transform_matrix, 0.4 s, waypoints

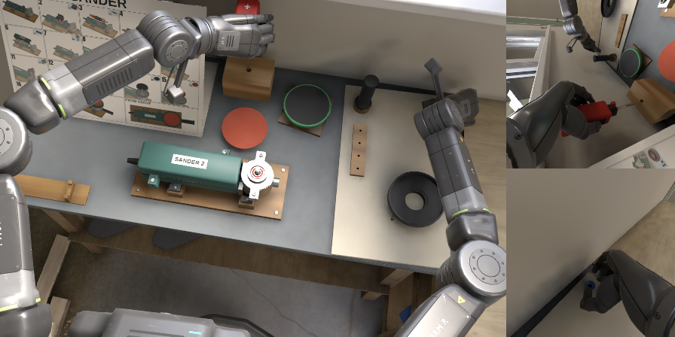R 727 -415 30, 46 20 -87, 40 -92 0, 20, tips 17 23 107, 17 71 108, 6 44 74, -10 40 66, -21 39 59. L 695 18 222, 74 -4 -67, 7 100 2, 35, tips 16 -22 124, 22 -72 126, 4 -72 126, -12 -72 121, -27 -87 110. Base. Camera 72 -94 1143, 36 5 -93, 16 -99 0
right matrix: 0.795 0.401 0.456 0.727 0.346 -0.916 0.202 -0.415 0.498 -0.003 -0.867 0.030; gripper: 0.020; thumb: 0.017 0.023 0.107; index: 0.017 0.071 0.108; middle: 0.006 0.044 0.074; ring: -0.010 0.040 0.066; little: -0.021 0.039 0.059
left matrix: -0.666 0.068 0.742 0.695 0.058 0.998 -0.040 0.018 -0.743 0.016 -0.669 0.222; gripper: 0.035; thumb: 0.016 -0.022 0.124; index: 0.022 -0.072 0.126; middle: 0.004 -0.072 0.126; ring: -0.012 -0.072 0.121; little: -0.027 -0.087 0.110
base: 0.000 0.000 0.000

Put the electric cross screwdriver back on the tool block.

right thumb: 0.017 0.022 0.106; middle: 0.006 0.044 0.073; ring: -0.010 0.041 0.066
left matrix: -0.665 0.068 0.743 0.694 0.057 0.998 -0.040 0.017 -0.744 0.016 -0.668 0.213; gripper: 0.021; thumb: 0.017 -0.062 0.108; index: 0.021 -0.048 0.117; middle: 0.004 -0.058 0.121; ring: -0.012 -0.065 0.119; little: -0.028 -0.088 0.109
